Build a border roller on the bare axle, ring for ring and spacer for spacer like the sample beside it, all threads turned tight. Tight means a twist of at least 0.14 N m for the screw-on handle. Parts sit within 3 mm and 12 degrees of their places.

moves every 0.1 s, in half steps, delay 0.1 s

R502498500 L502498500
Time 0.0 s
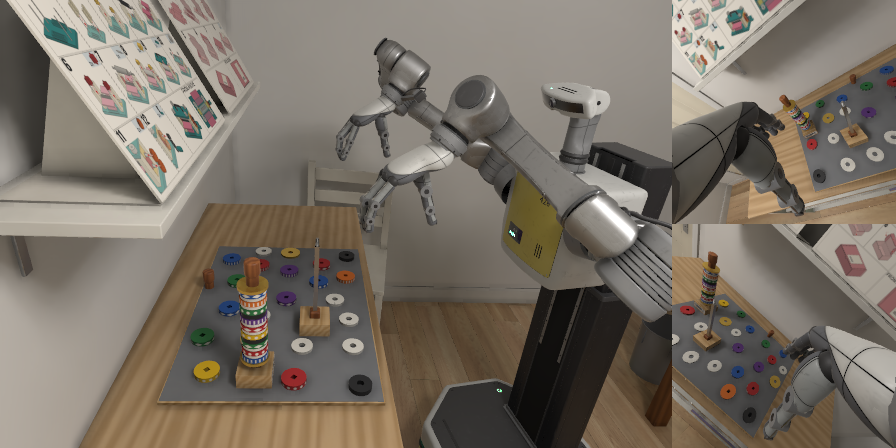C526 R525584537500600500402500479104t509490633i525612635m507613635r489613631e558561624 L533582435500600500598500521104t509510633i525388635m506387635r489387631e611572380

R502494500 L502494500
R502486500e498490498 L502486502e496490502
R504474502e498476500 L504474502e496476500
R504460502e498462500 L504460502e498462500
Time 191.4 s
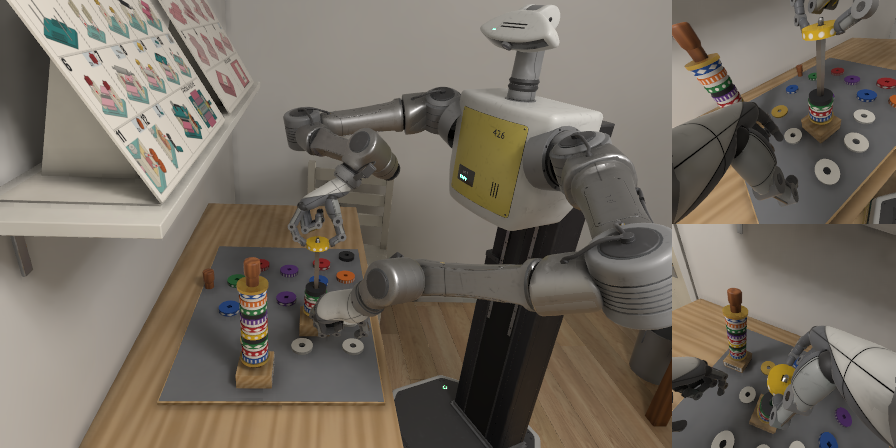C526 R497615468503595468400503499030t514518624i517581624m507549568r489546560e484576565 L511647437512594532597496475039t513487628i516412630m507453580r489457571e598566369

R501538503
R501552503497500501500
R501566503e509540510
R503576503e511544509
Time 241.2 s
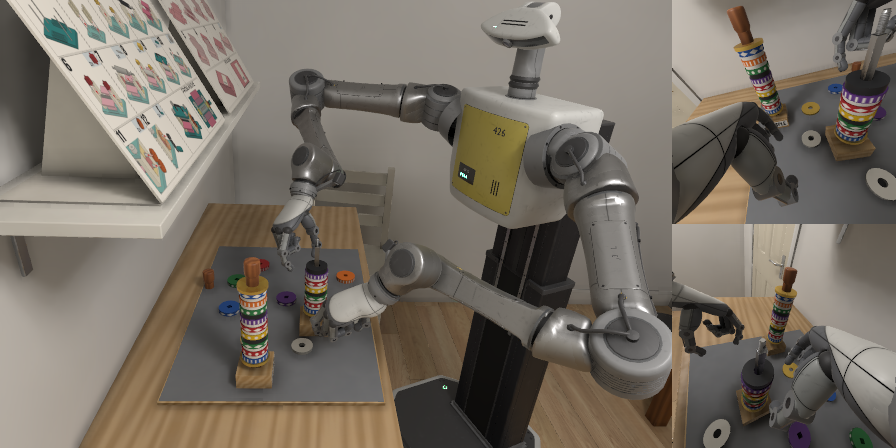C526 R486630478526594478428503431041t513511629i516590631m507547580r489543571e486557595 L510647437495594534596496527039t513487628i516411629m507453580r489457571e611603376

R438526572500540500500e517526552 Le496502500
R441532571500540500500e517530548 Le496504500
R440532568500540500500e516530539
R441536565502540501500e515532532
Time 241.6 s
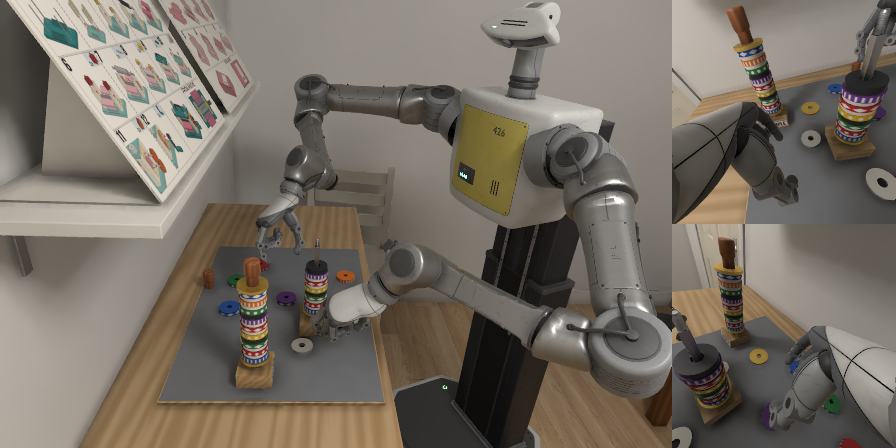C526 R472636493519594471411504454041t513511629i516590631m507547580r489543571e490562606 L510647438495594534596496527039t513487628i516411629m507453580r489457571e611603376

R441538560502540501500e512528524
R441544556500538500500e509534515
R437548550499538502500e507534509
R437554543499540502500
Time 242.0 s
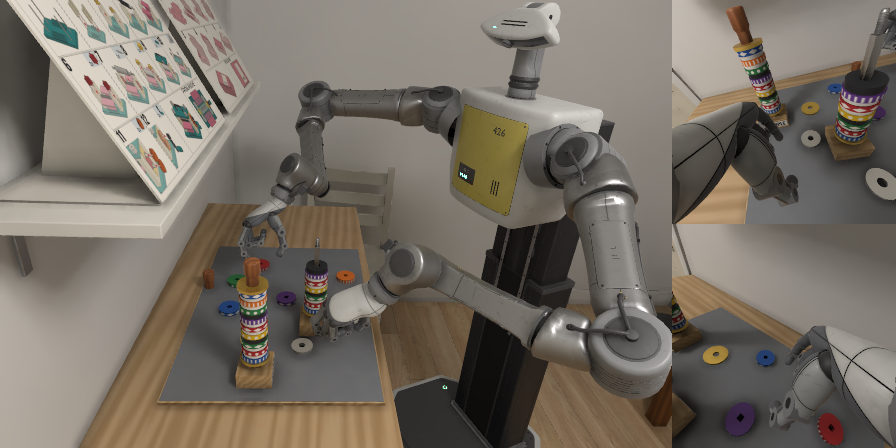C526 R459645505511594467402505481041t513511629i516590631m507547580r489543571e493568610 L510647438495594534596496527039t513487628i516411629m507453580r489457571e611603376

R439560538500540500500
R446558527500536500500
R456554517502530501500
R471542508501522503500
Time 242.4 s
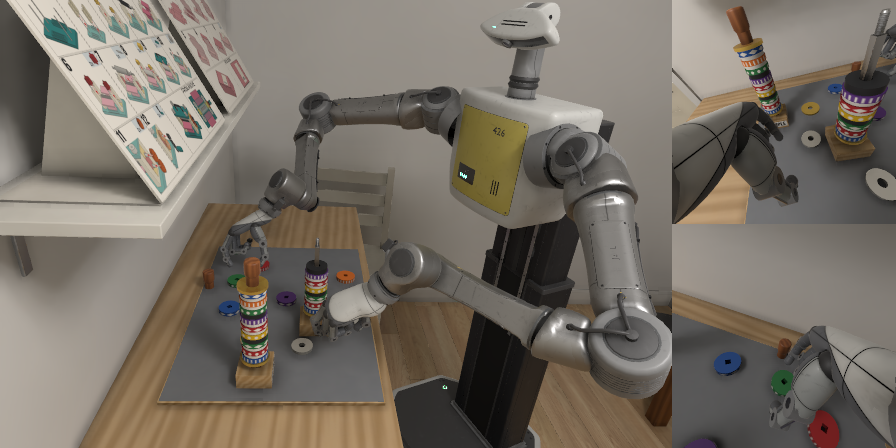C526 R446657512502594465400505507041t513511629i516590631m507547580r489543571e493578608 L510647438495594534596496527039t513487628i516411629m507453580r489457571e611603376

R486526503501514503500
R496512500499508502500
R501504498500504500500
hold
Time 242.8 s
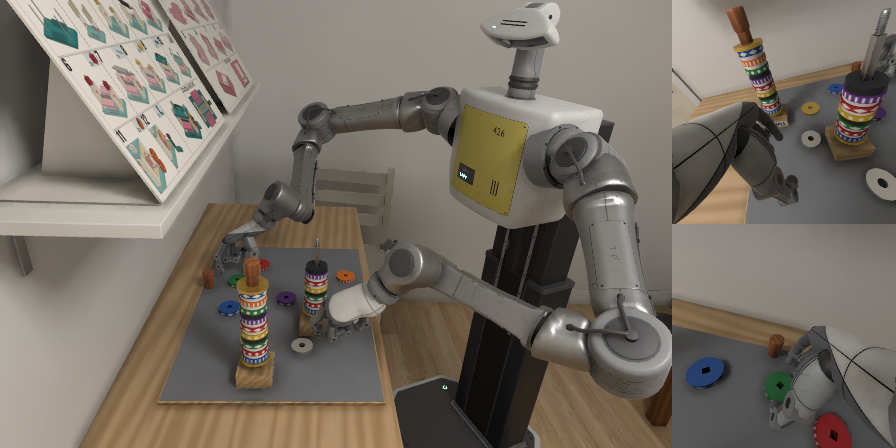C526 R442663513498594465402504517041t513511629i516590631m507547580r489543571e493582605 L510647438495594534596496527039t513487628i516411629m507453580r489457571e611603376

hold
hold
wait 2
R502496501
hold
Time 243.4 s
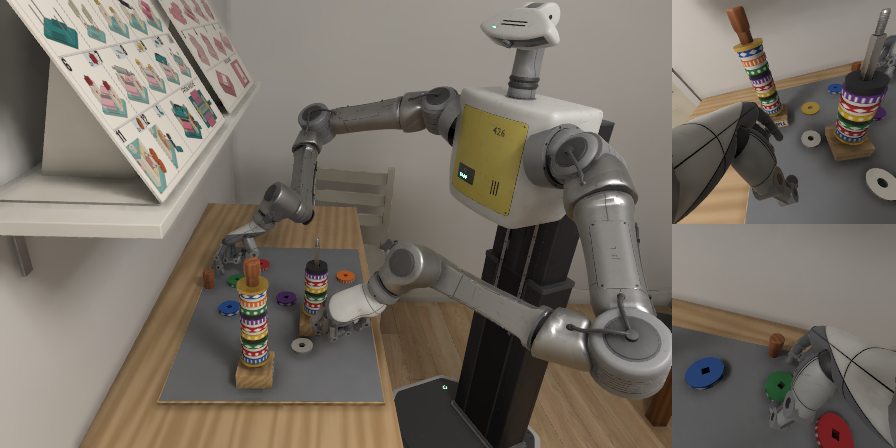C526 R442663512498594466402504517041t513511629i516590631m507547580r489543571e493582605 L510647438495594534596496527039t513487628i516411629m507453580r489457571e611603376

hold
R503498499
hold
R502500501t501503498i501498498 L502500501
R502514501t501506495i500495495e497504490 L495504507500504500500
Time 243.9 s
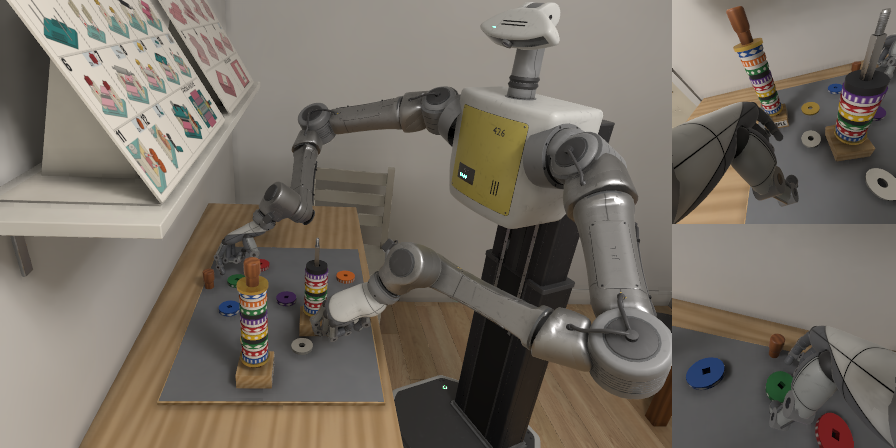C526 R442662512498594466402504517041t513511629i516590631m507547580r489543571e493582605 L510647438495594534596496527039t513487628i516411629m507453580r489457571e611603376

R503530499 L486510514500510500500
R501532498t501504496i500496495 L469518524500516500500
R502524501t501502497i501496497 L456530534500520500500
R502512501i501495498 L443538544500526500500
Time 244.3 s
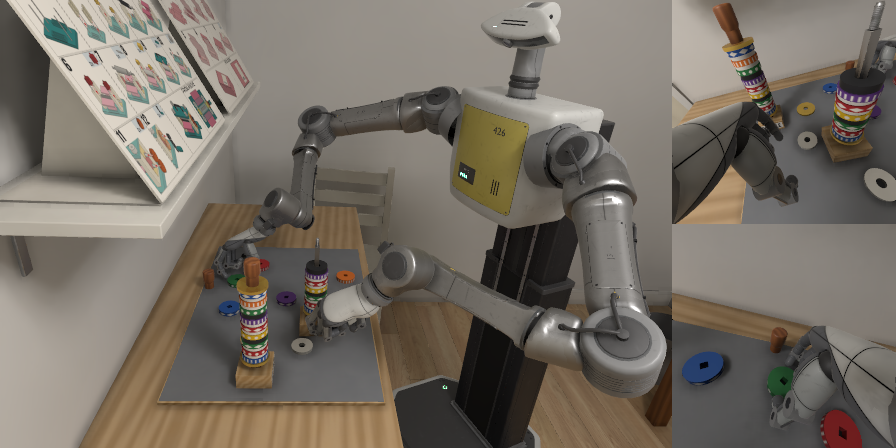C526 R442668512498594466402505517031t514518624i516584625m507547580r489543571e493585603 L505650441498594535598495519039t513487628i516411629m507453580r489457571e604605378

R502506501t500501500i500501500 L437542548500532500500
Rt499501504i500497500 L441538543501530503500
R502502501t500506504i501493499m500500497r500500497 L454532533501522503500
Rt500510502i501490498 L472526521499514502500
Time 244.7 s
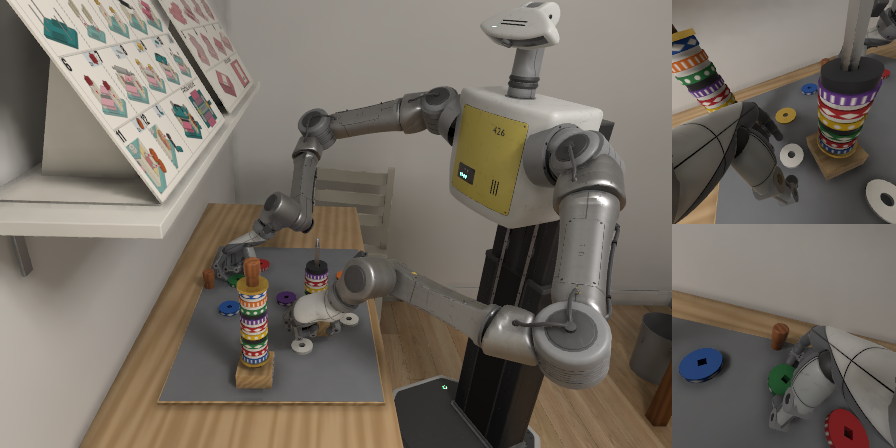C526 R442669512498594466402504517031t514517624i517582624m507547580r489543571e493586603 L493659450505594535600495498039t513487628i516411629m507453580r489457571e590606384

Rt500510500m500500496r500500497 L487518512499510502500
R502500501t501511496i501489497m500500497r500500497
R502496501t501511496m500500497r500500497 L500502500
R507484499t501511496m500500497r500500497
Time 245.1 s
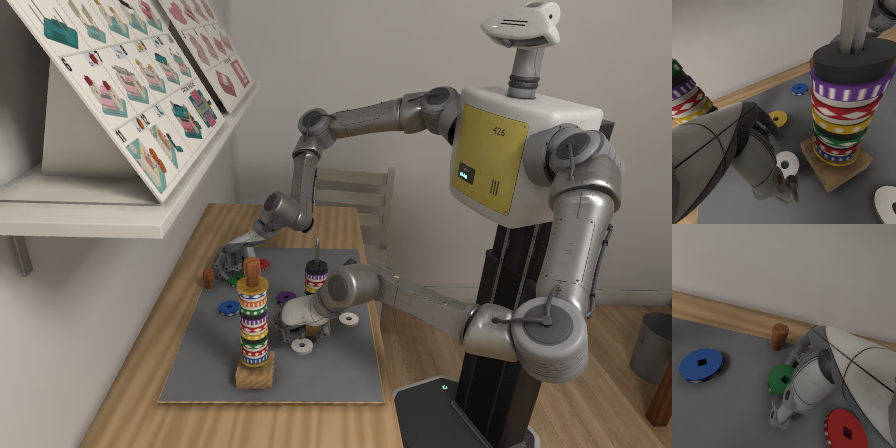C526 R442669512499594466402505517029t514518625i516581624m507547575r489543567e493585603 L490662452506594534600496492039t513487628i516411629m507453580r489457571e588607386

R515468495t501510498m500500497r500501497
R529452488t501510498m500500497r500501497
R541442480499498502500t501510499m500500497r500501497e491470496
R555432471500494500500t501510499m500500497
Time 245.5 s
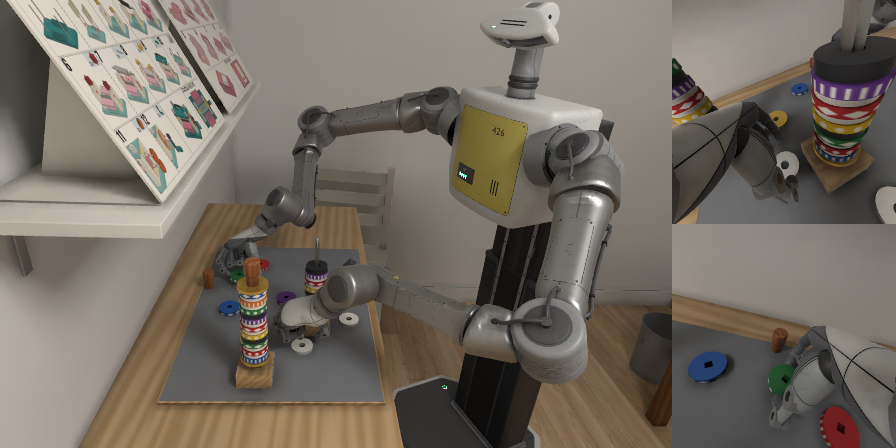C526 R446662510498594465402504517029t514518623i516581624m507547571r489544563e492581605 L490662452506594534600496492039t513487628i516411629m507453580r489457571e588607386

R563428463500490500500t501510499m500501498r500501498
R567424458500484500500t501511499m500501498
R566424456500478500500t501511498m500501499r500502499
R565424453501472498500t501511498m500501499e487456484
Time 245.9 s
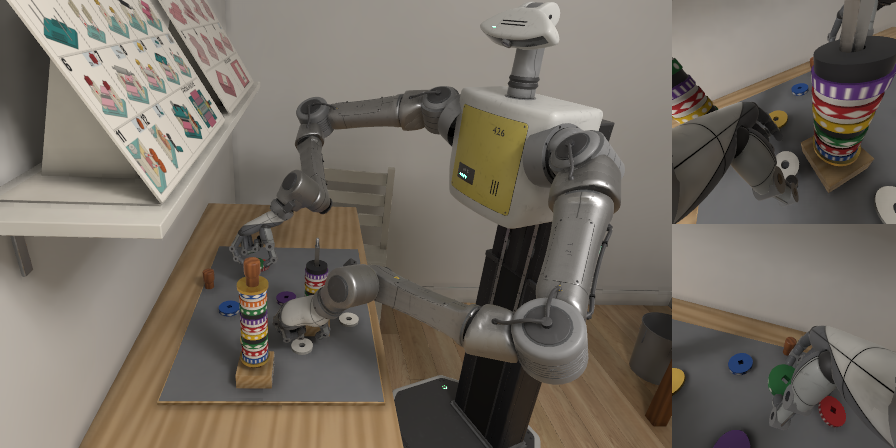C526 R459647503500594465400503509030t514518624i517581623m507548568r489545561e491575604 L490662452506594534600496492039t513487628i516411629m507453580r489457571e588607386

R563422452501468498500t501511498e486448481
R563422452501466498500t501511499e488450482
R563424450500464500500t501511499e489450480
R562422450500464500500t501511499 Le494492500
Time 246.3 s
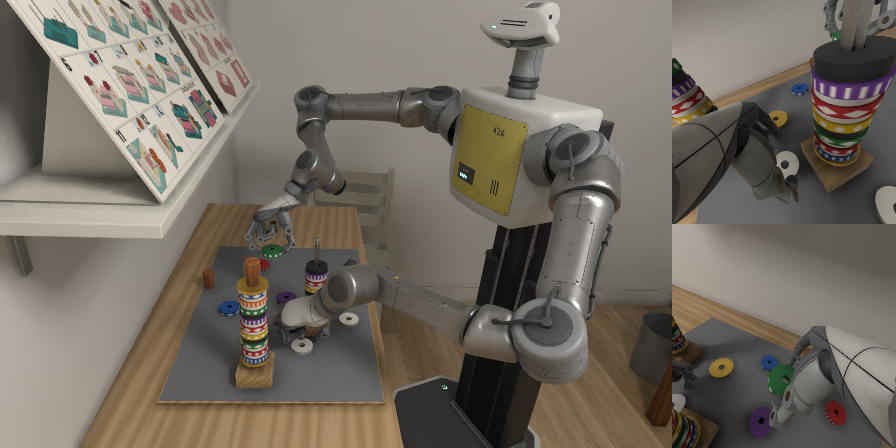C526 R472632493508594467401504486030t514518624i517581623m507549568r489547560e488564600 L490662452506594534600496492039t513487628i516411629m507453580r489457571e588607386

R561424451500466500500t501511498
R561424451501470498500
R559430455501474498500
R551440465500482500500
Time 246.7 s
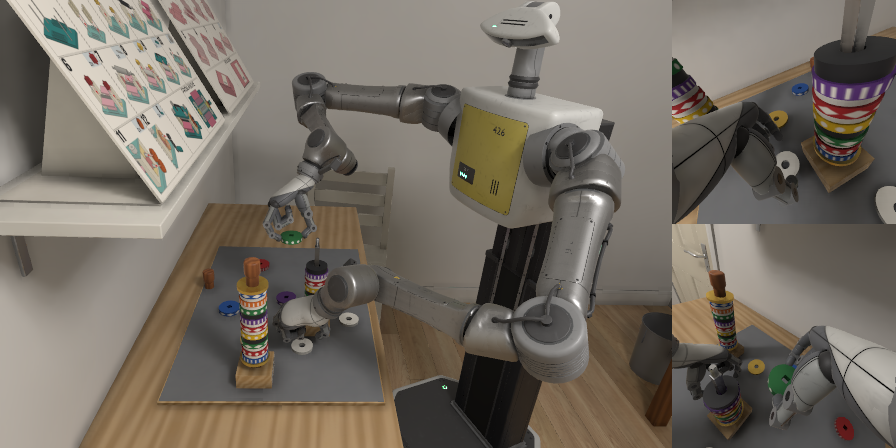C526 R484617483516594470407504464030t514518624i517581623m507549568r489547560e486554594 L490662452506594534600496492039t513487628i516411629m507453580r489457571e588606385

R542452472500490500500
R531466482
R519478490
R510490497
